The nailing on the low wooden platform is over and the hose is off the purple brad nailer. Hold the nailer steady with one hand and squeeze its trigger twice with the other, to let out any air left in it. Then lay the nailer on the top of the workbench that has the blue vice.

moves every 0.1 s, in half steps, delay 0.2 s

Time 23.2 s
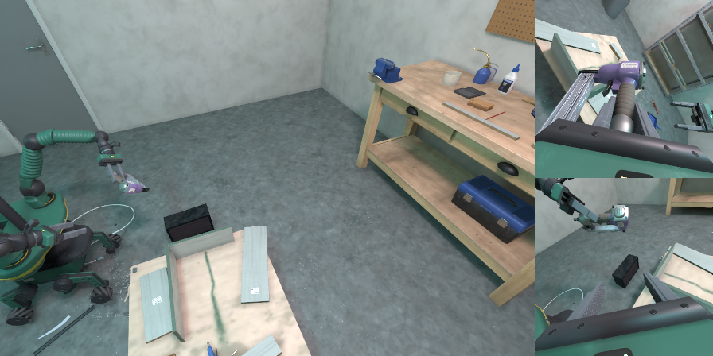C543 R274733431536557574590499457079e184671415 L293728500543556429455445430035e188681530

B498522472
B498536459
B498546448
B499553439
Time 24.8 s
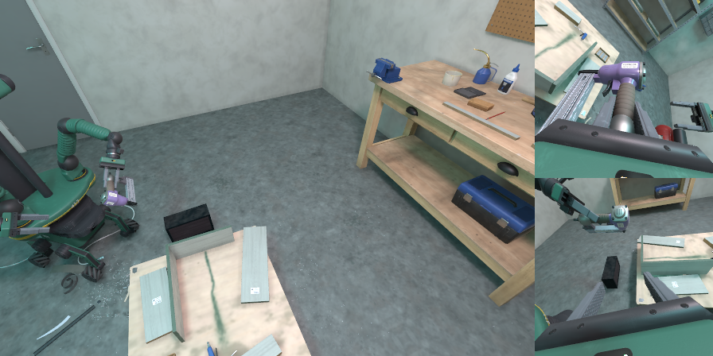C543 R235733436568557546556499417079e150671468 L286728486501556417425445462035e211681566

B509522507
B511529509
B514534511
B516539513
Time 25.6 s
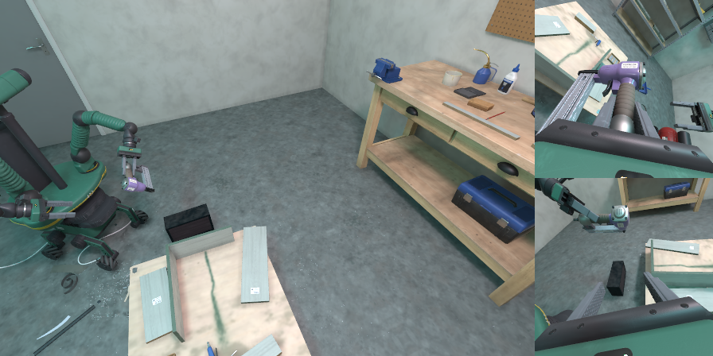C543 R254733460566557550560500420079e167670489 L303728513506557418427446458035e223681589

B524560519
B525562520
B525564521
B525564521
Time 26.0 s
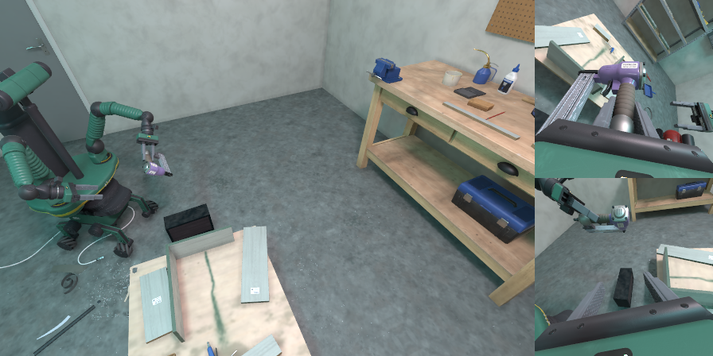C543 R272733485563557553564500423079e186670512 L317728540510556418430446454035e236681616

L497488503496500496500 B526564520
B526563520
B525562520
B524560519
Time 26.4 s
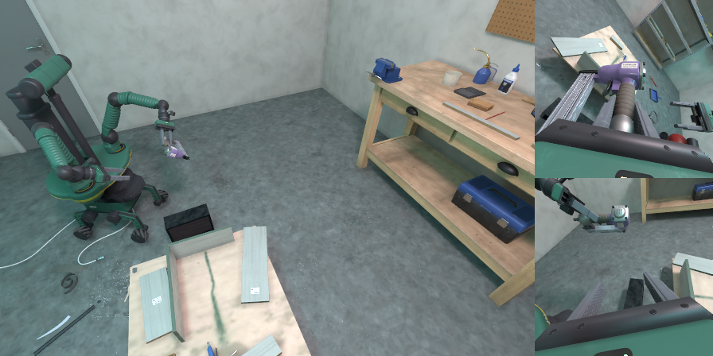C543 R295733522559557557570499428079e205670540 L336728581516556419433446450035e248681647

B523557518
B521554517
B520550516
B518544514
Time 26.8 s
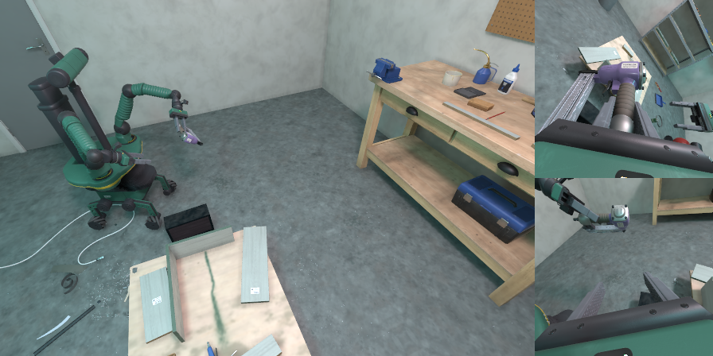C543 R312733555556557560574500433079e221671567 L350728616521556420436445446035e258681677

B516539512
B514534511
L497490497 B511528509
B509521507
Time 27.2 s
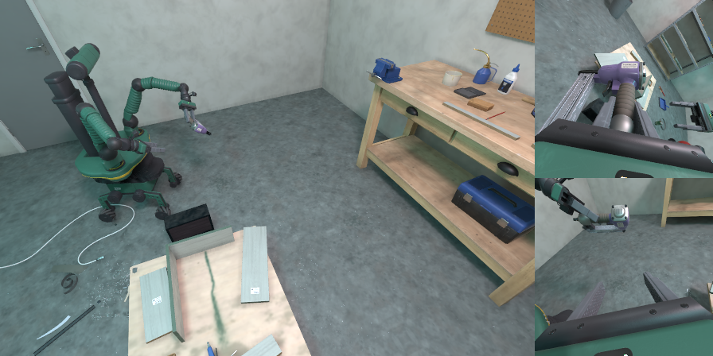C543 R324733581553557563577499436079e232671589 L359728643524556421439445443035e264681700

B506514505
B503508503
B502503501
B504501499
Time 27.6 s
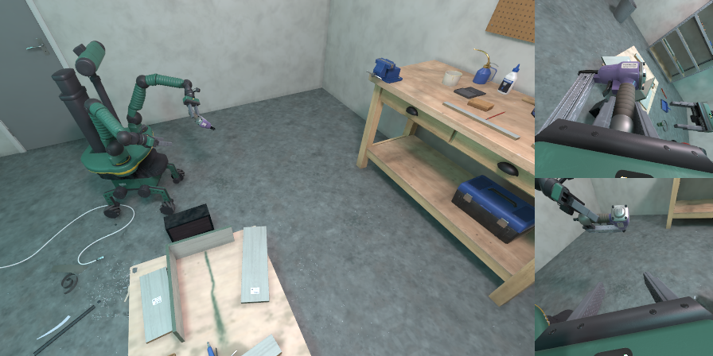C543 R329733594551557564578499438079e238671599 L363728657526556421440445442035e267681711

B509501499
B515503499
B521505498
B525506498
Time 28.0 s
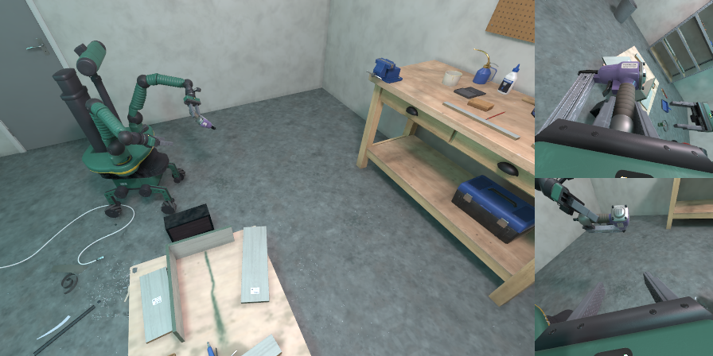C543 R331733594552557564578499438079e240671600 L364728657526556421440446442035e269681712

B530507498
B535508497
B539509496
B543510496
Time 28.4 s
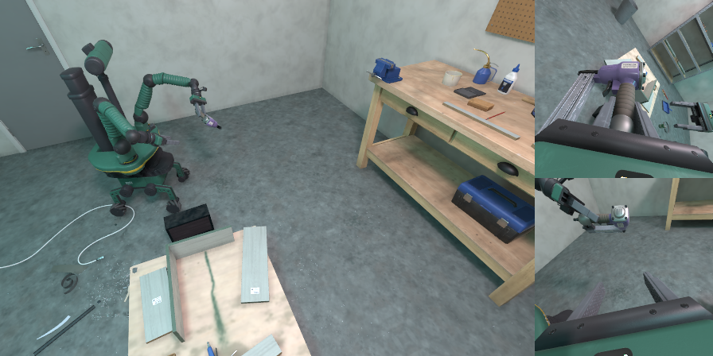C543 R341733597552557564578499437079e250671603 L376728660526556421440446442035e280681715

B547511496
B551512496
B555512496
B558513496
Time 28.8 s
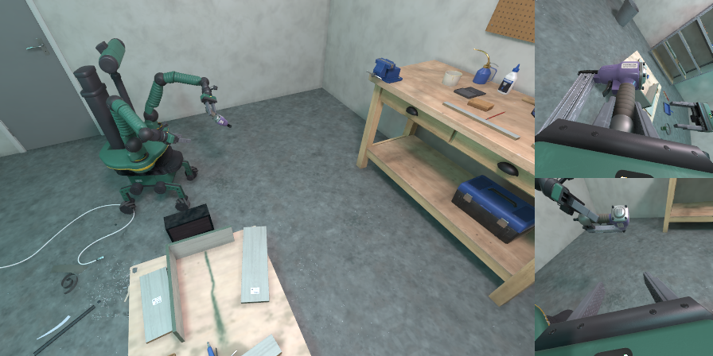C543 R357733600553557563577500436079e269671608 L392728663525556421439446442035e300681719

B560514495
B563514495
B565515495
B567515495
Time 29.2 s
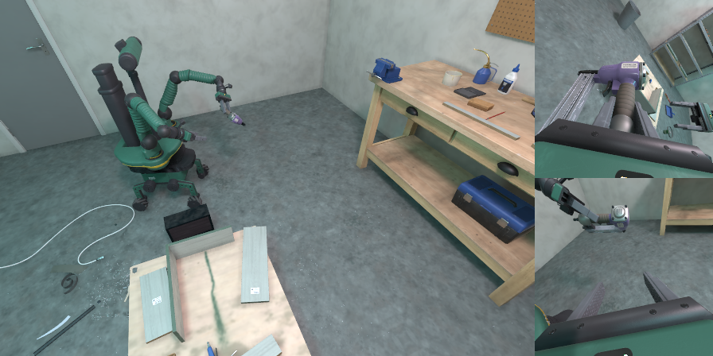C543 R385733605553557562576500435079e294671614 L421728667523556421438446443035e327681725

B568516494
B569516494
B570516495
B570516495
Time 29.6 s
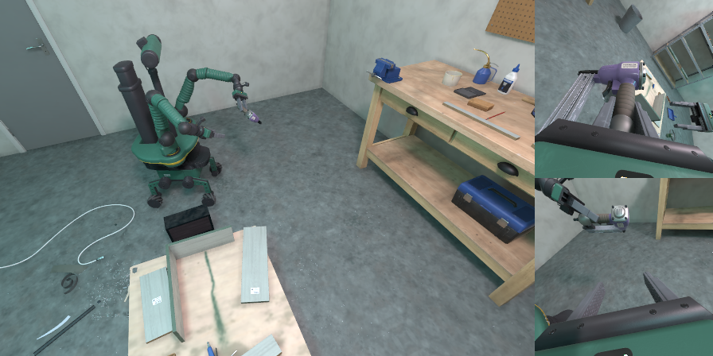C543 R410733610554557562575499434079e323671621 L447728672522556420437445444035e358681731

B569516494
B569515494
B568515495
B567515495
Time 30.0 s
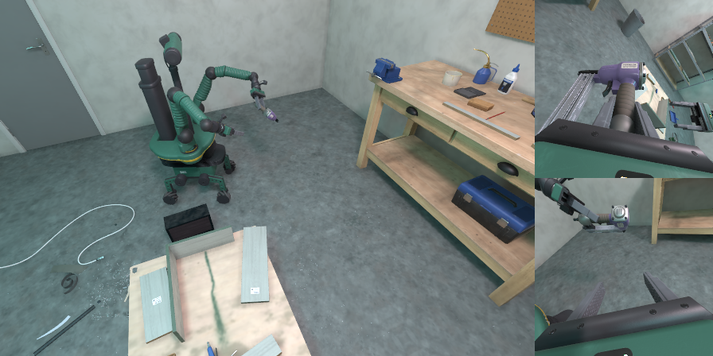C543 R444733615556557561574500433079e353671627 L482728676521556420436445446035e390681737

B565515495
B562515495
B559514495
B557513495
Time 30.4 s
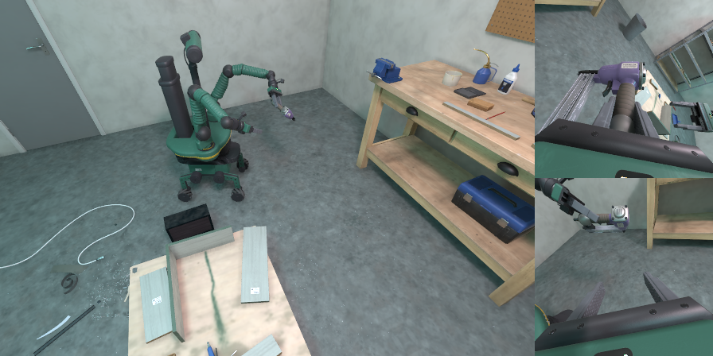C543 R474733620556557560573500431079e383671633 L513728680519556419435445447035e421681742

B554512496
B551511496
B547510496
B542510497
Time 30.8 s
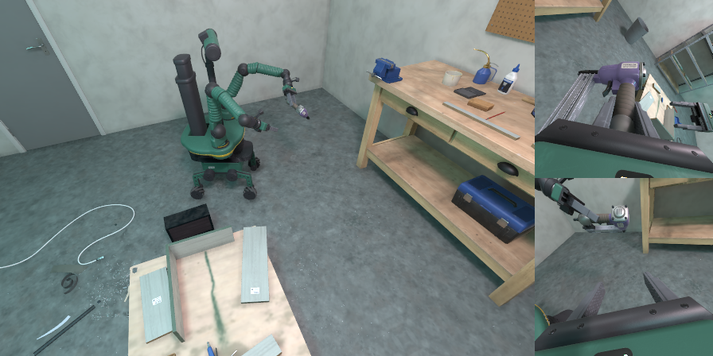C543 R499733623557557559572500430079e408671638 L539728683518556419435445448035e448681746

B538509497
B534508497
B529507498
B524506498
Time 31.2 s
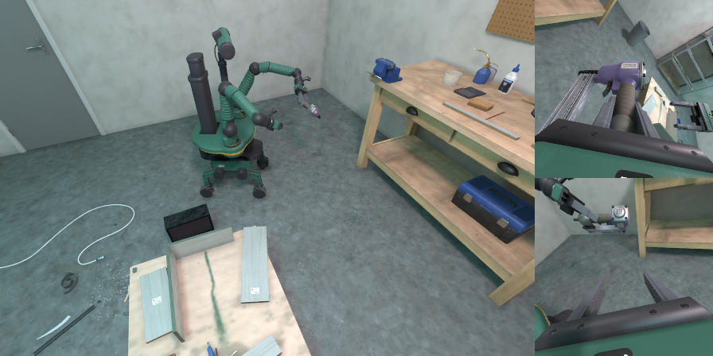C543 R518733625558557558571500430079e427671641 L558728684517556419434445448035e469681749

B519504498
B514503499
B508502499
B503501500
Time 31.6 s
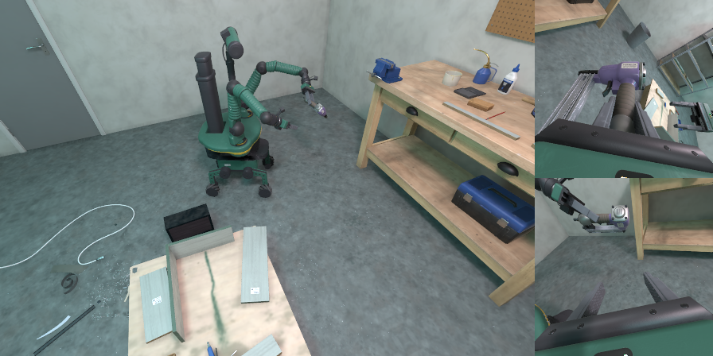C543 R529733626558557558571500429079e439671642 L569728685517556419434445449035e480681750

hold
hold
hold
L497492503
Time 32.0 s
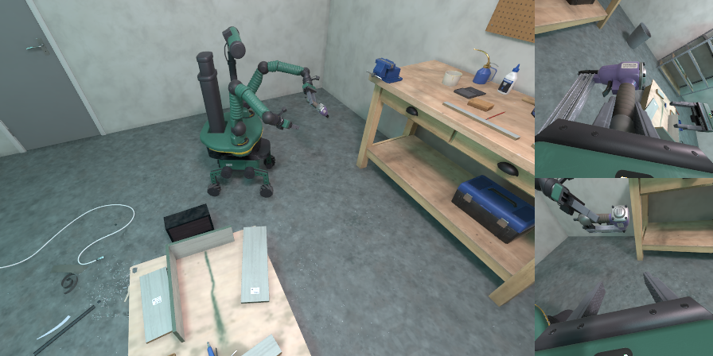C543 R531733627558557558571500429079e441671643 L571728686517556419434445449035e483681750

R497492500 L497488503
R497486500e501490499 L497480503e503490500
R497476500e501480499 L497470500e503480500
R497468503e501470499 L497462500e501472501
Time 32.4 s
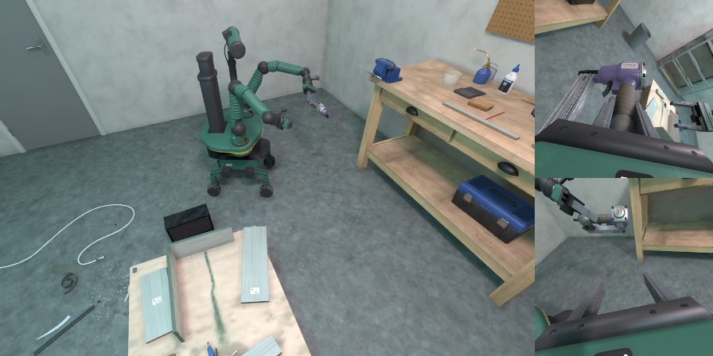C543 R531732626558557558570500429079e441671643 L571728686517556419434445449035e482681750

R497462503e501464499 L497456503e501466501
R496456502e501460499 L497448503e501460501
R497448500e500458500 L499442501e501460501
R499446501e500458500 L499440501e501460501
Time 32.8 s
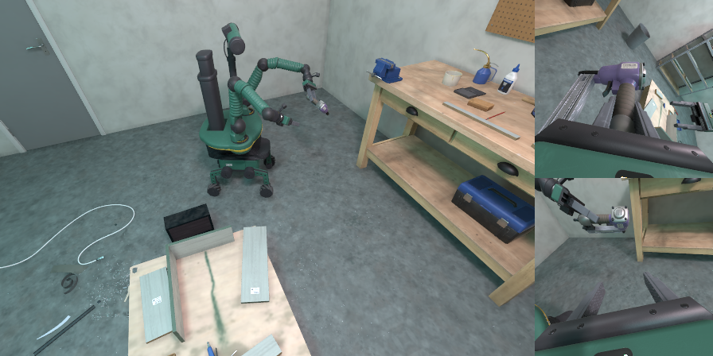C543 R531726626558557558570500429079e441665643 L571721686517556419434445449035e482675750

R497450500e501458499 L497444503e501460501
R496454502e503458500 L496450502e501460501
R497456500e503458500 L496450502e501460501
R497456500e503458500 L497450503e501460501
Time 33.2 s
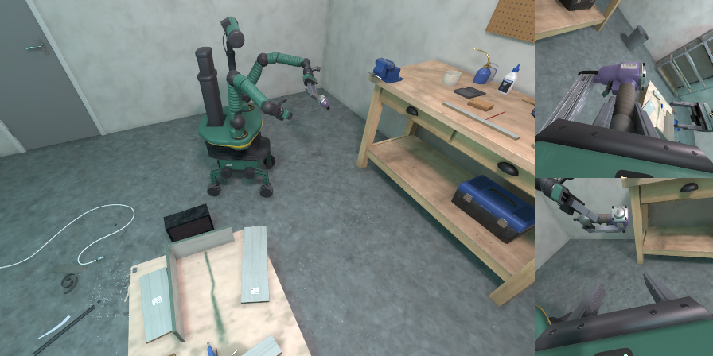C543 R531716626558557558571500429079e440656643 L571711686517556419434445449035e482667750

R499458501e504458498 L497450503e503460503
R497456503e501458499 L497450500e503460503
R496456502e501458499 L497450500e503460503
R496454502e501458499 L497448503e501460501
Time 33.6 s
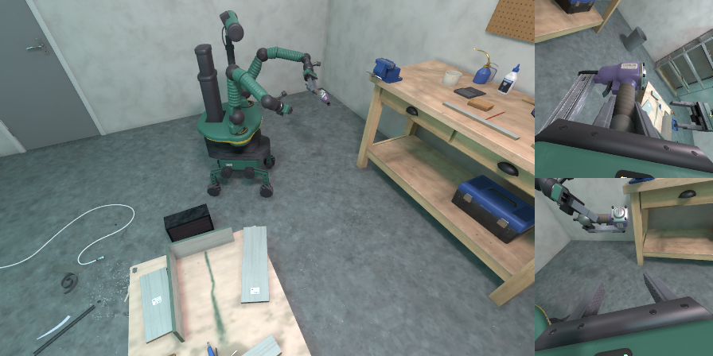C543 R531708626558557558571500429079e440647643 L571703686517556419434445449035e482658750

R497454500e501458499 L497450503e501460501
R499456501e504458498 L497450503e501460501
R497454500e503458500 L497448503e501460501
R496454502e501458499 L497448503e501460501
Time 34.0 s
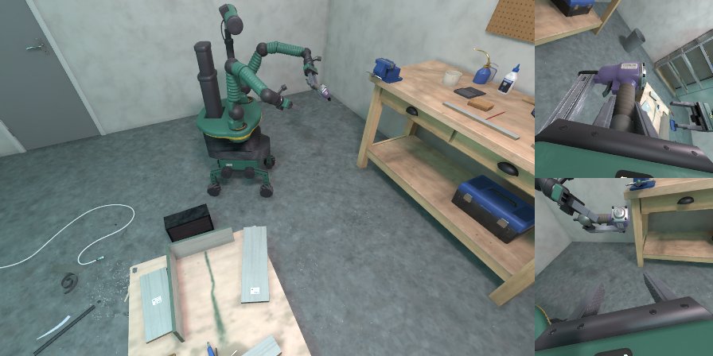C543 R531698626558557558571500429079e440638643 L571693685517556419434445449035e482649750

R496454502e501458499 L496450502e501460501
R496458502e504458498 L496452502e503460503
R497456500e503458500 L497448500e503460503
R497456500e503458500 L499448501e501460501
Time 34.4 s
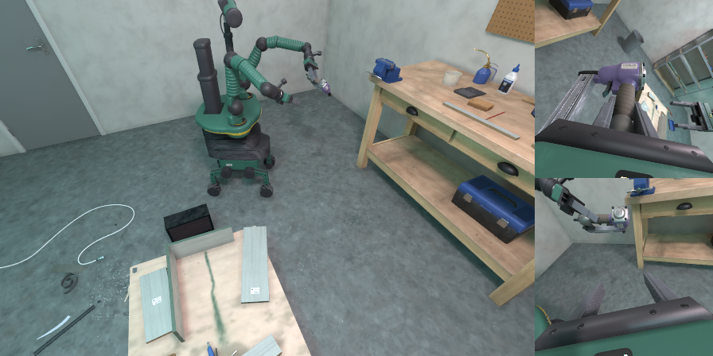C543 R531689626558557558571500429079e440630643 L571685686517556419434445449035e482640750

R496454502e501458499 L497448503e501460501
R496456502e501458499 L497452503e501460501
R497454503e501458499 L496450502e501460501
R497456503e501458499 L496450502e501460501
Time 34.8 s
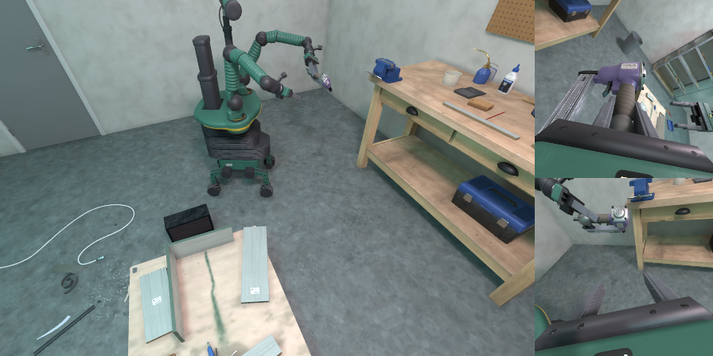C543 R531680626558557558571500429079e440621643 L572676685517556419434445449035e482631750

R496456502e503458500 L496448502e501460501
R496454502e503458500 L497448503e503460503
R497454500e504458498 L497448503e503460503
R496454502e503458497 L497448503e501460501
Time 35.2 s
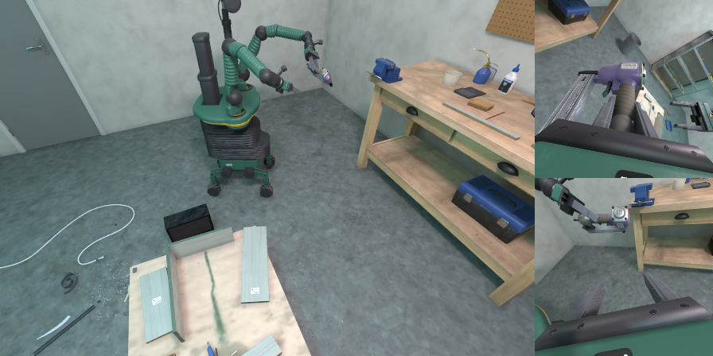C543 R531673626558557558571500429079e440612643 L571668685517556419434445449035e482622750

R496456502e501458499 L496450502e501460501
R496454502e501458499 L496450502e501460501
R496458502e504458498 L497452503e503460503
R496464502e506458497 L497458503e503460503
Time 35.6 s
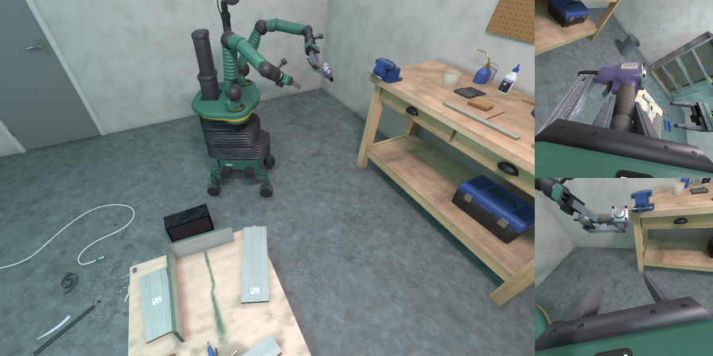C543 R531664626558557558571500429079e440603643 L572659685517556419434445449035e482614750

R496472502e506464497 L497466503e503466503
R497480503e504478498 L496474502e504480501
R497488503e504492498 Le503492500
hold
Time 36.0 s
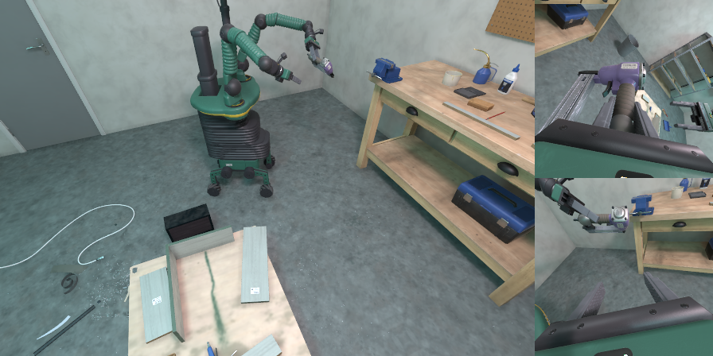C543 R531657626558557558571499429079e441595643 L572652685517556419434445449035e482605750

hold
hold
hold
B504498500
B510495500
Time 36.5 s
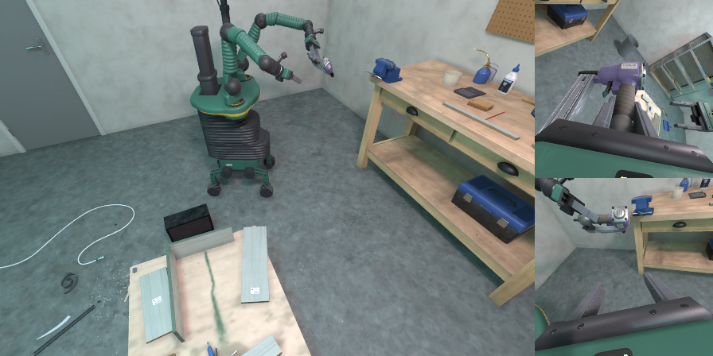C543 R531656626558557558571500429079e441594643 L572652685517556419434445449035e482604750

B516492499
B520489499
R498498496 B525486499
B531483498
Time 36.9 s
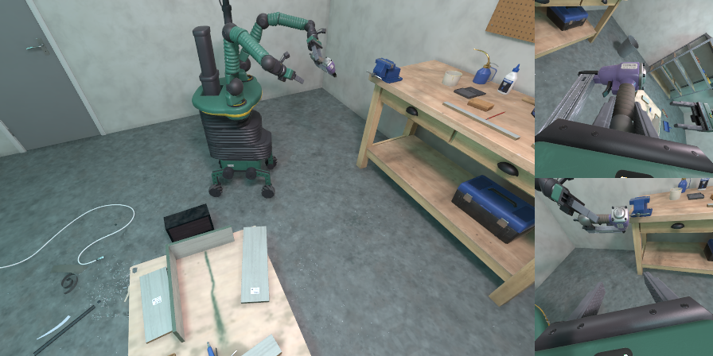C543 R534656625559557558570499429079e444594641 L575651684517556419434445449035e486604748

B535481498
B539479498
B544477498
B548475497
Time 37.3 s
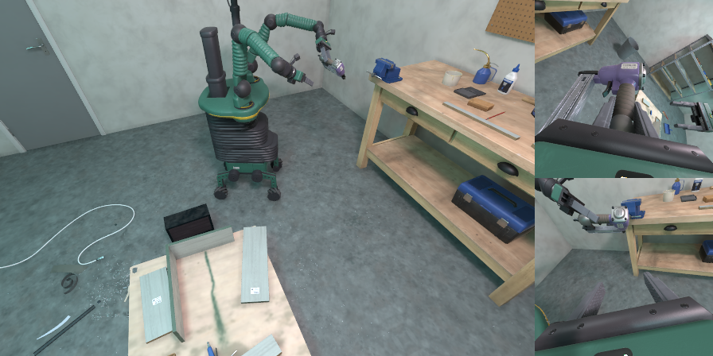C543 R549656614559557557570499429079e457594632 L590651673516556419433445449035e499604739

B551473497
B554471497
B556469497
B558468497
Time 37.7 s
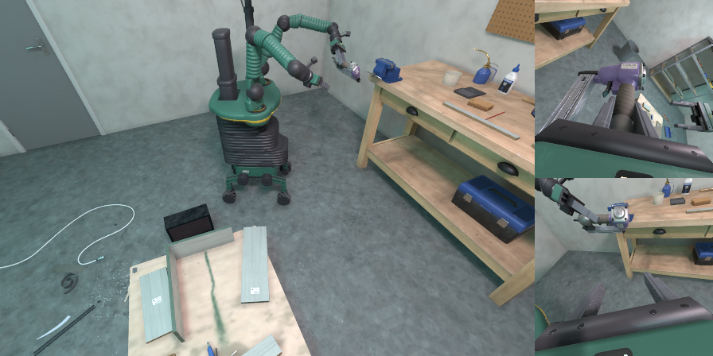C543 R566656602559557557569499428079e477594619 L608651660516556418433445450035e520604726

B560468497
B561467497
L497490503 B562467497
B563466497
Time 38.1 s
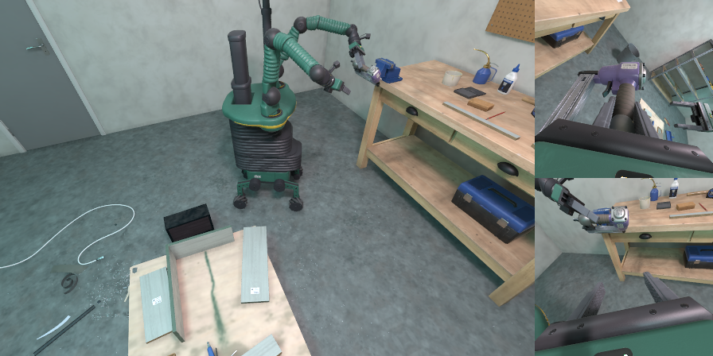C543 R594656582560557556569499427079e501594603 L636651640515556418432445450035e545604709

B562466497
B561467497
B560468497
B559469497
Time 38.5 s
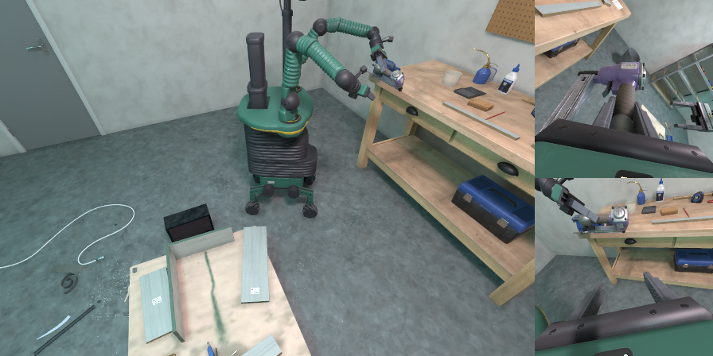C543 R620656563560557556568500427079e527594584 L662652620514556418432445451035e572604690

B556470497
B554471497
B551472497
B547474497
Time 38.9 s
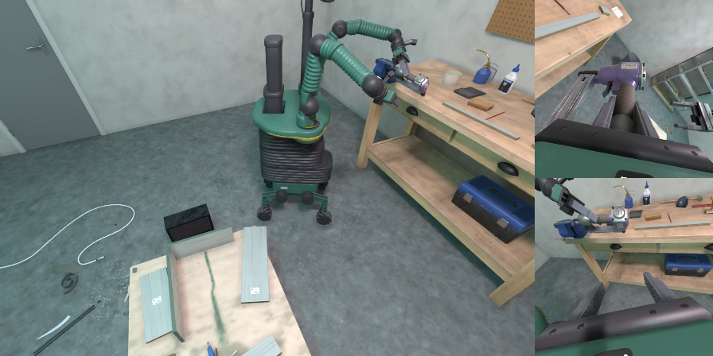C543 R641656547561557555567500426079e551594567 L684652604513556418432445452035e597604673

B543477498
B539479498
B535481498
B531484499
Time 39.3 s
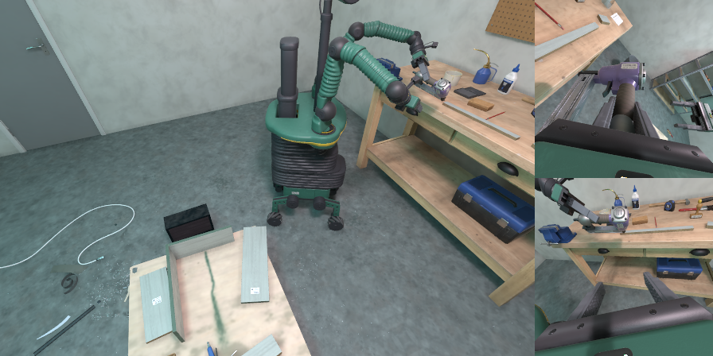C543 R662656530561557555567500426079e571594553 L706652587512556418431446452035e618604658

B526487499
B520489499
B515492499
B510495499
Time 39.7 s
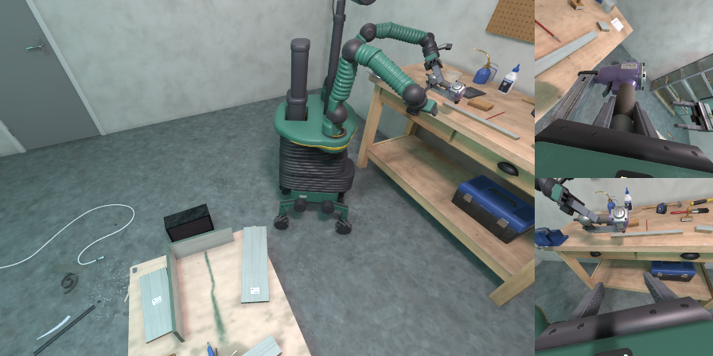C543 R674656521561557554566500425079e583594544 L718652578512556418431445453035e631604649

B504497500
B502497504
B504493513
B508487523
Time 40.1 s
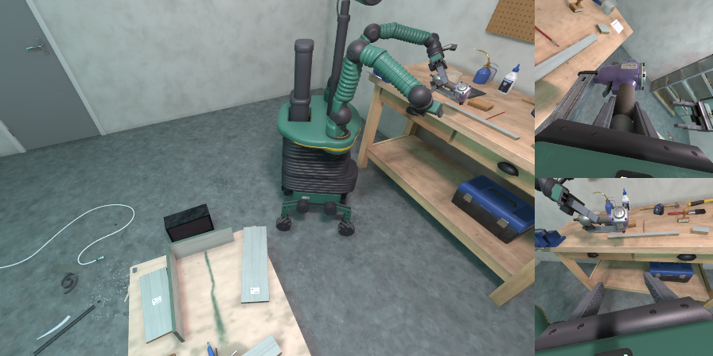C543 R677656519561557554566500425079e587594541 L721652575512556418431445453035e635604645

B512481533
B517475543
B520471551
B523467558
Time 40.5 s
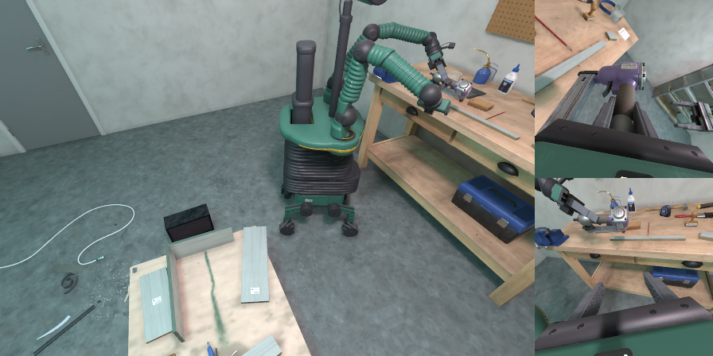C543 R687656522557557559572499431079e594594536 L726651582519556419435445447035e635604644

B526464565
B528462571
B529460574
B530458576
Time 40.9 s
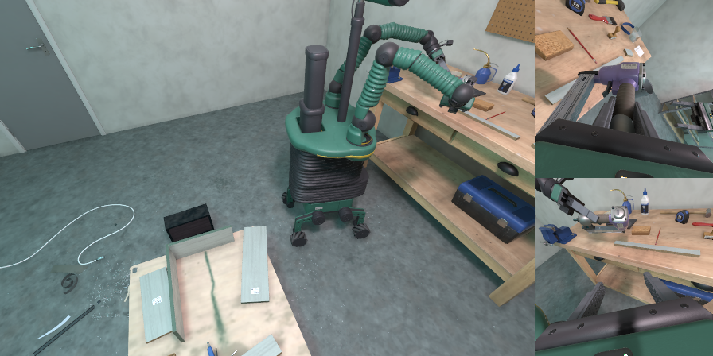C543 R709656527545557569584499446079e614594525 L735651594534556424446446436035e635604638

B531458576
B530458576
B529459574
B528461570
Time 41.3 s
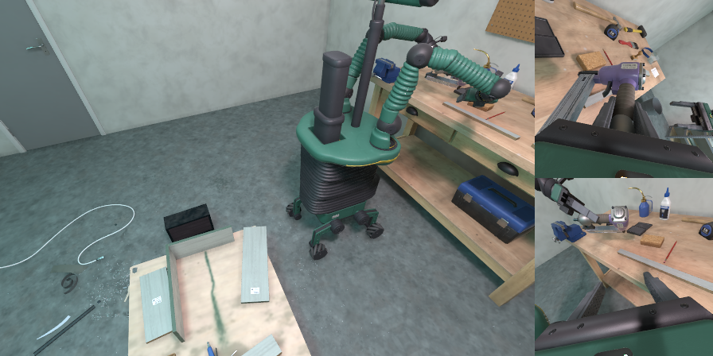C543 R734656541527557578595500468079e642594517 L744651612551556435463446425035e635604632

B526464565
B523468559
B520472551
B516476543
